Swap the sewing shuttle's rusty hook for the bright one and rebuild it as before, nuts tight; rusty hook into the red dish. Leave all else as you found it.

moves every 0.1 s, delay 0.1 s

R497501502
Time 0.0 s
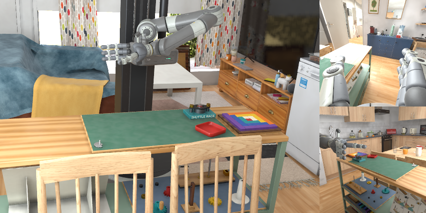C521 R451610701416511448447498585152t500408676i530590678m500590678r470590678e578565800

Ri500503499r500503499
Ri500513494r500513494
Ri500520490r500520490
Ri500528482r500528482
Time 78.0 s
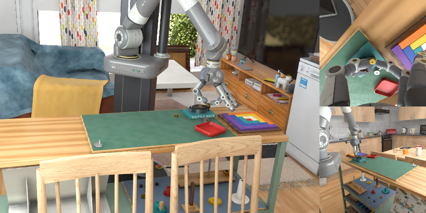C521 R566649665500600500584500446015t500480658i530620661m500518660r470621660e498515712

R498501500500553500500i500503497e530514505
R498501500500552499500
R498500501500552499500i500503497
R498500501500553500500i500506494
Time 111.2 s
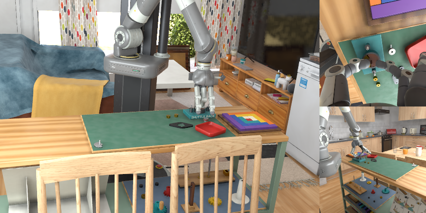C521 R556652661500600494506494400014t500480658i530624657m500517660r470624657e499512718

R498501500
hold
Rt500505500m500496500
Rt500506500m500495500
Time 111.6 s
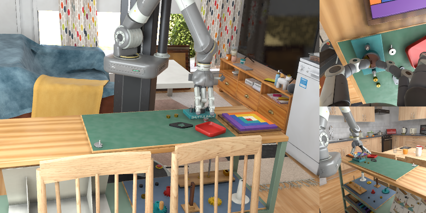C521 R556653661500600494506494400014t500480658i530624657m500517660r470624657e500513718

Rm500495500
Rt500499500m500495500
R499501500m500495500
Rm500495500
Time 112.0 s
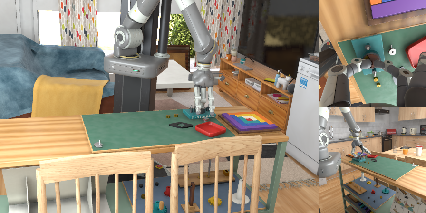C521 R556653661500600493506493400005t500484658i530624657m500512660r470624657e500513718

Rt500501499m500499499
Rt500504498i500496503m500498497r500496504
Ri500493506m500497497r500493506
Ri500493506r500493506
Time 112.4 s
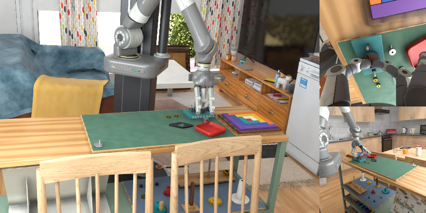C521 R556653661500600493506493400002t500484657i530622659m500509659r470623658e500513718

Rt500503499i500492506m500496498r500492506
Ri500492506r500492506
Rt500503499i500492506r500492506
Ri500492505r500492505
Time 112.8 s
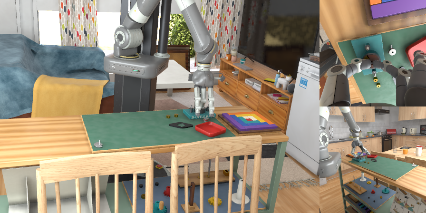C521 R556653661500600494506494400001t500485657i530613666m500509659r470614666e500513718

R498497500i500492505r500492505
R499494500t500503499i500493504r500493505
R499490496500504500500i500492504r500492504
R500486489501510500500m500495498r500495503
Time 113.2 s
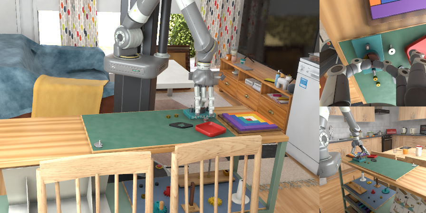C521 R556651661500600493506493400001t500485657i530604672m500509659r470606672e499512719

R501487477501521499500t500503499i500494503r500500499
R502491465500532500500i500494503r500498501
R504497456500540500500
R505501451500545500500r500495502
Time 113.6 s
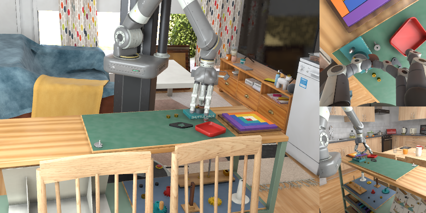C521 R557646651499600494475494403001t500485657i530598675m500509659r470602673e501514717

R504506449500546500500
R504511450499545500500
R504513457499539500500r500497501
R503512465499532500500
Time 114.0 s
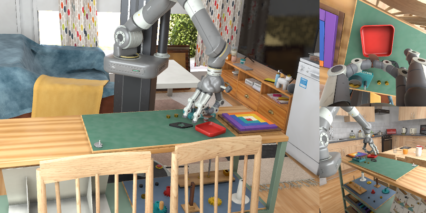C521 R560648629495600497419494442001t500485658i530595676m500509660r470597675e513528706

R500508476499522499500
R499505486499513499500
hold
R499501500499501500500
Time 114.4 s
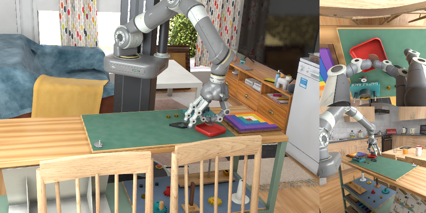C521 R561652617494600499403494476001t500485658i530595676m500509660r470594676e518538699

hold
hold
R497505501
R497509501
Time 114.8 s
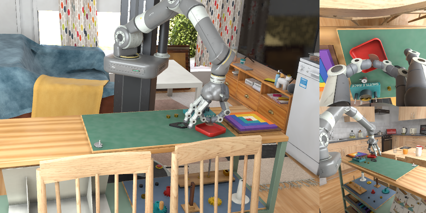C521 R562653617494600499403494476001t500485658i530595676m500509660r470594676e518539699

R497512501
R498513500
R498512501
R498510501
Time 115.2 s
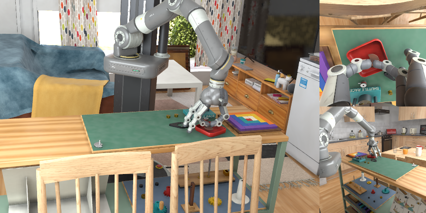C521 R561658617494600499403494476001t500485658i530595676m500509660r470594676e519541698

R498506501
R498503501
R498502501
hold
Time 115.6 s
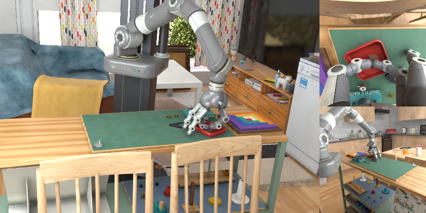C521 R561660617494600499403494476001t500485658i530595676m500509660r470594676e520542697

hold
Rm500496499
Rt500501500m500499500
Rt500499500m500501500
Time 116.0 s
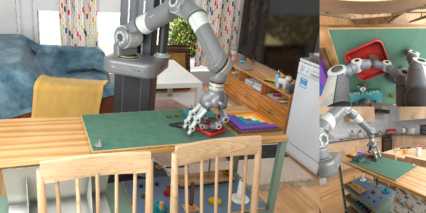C521 R561661617494600499403494476001t500485658i530595676m500509660r470594676e520542697

Rt500498500m500502500
Rt500496500m500503500
Rt500496500m500503500
Rm500503500
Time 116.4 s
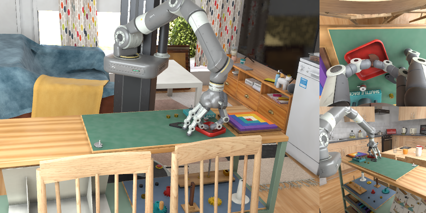C521 R561660617494600499403494476004t500483658i530595676m500511660r470594676e520542698

Rt500500499m500503500
Rt500501500m500503500
Rm500503500
hold
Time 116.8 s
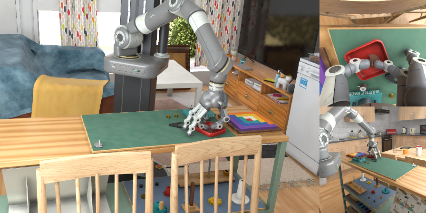C521 R561660617494600499403494476009t500481658i530595676m500513659r470594676e520542698

hold
R498500500m500502501
R498497500
R498492500500500498500t500499500i500507497m500505501r500507497
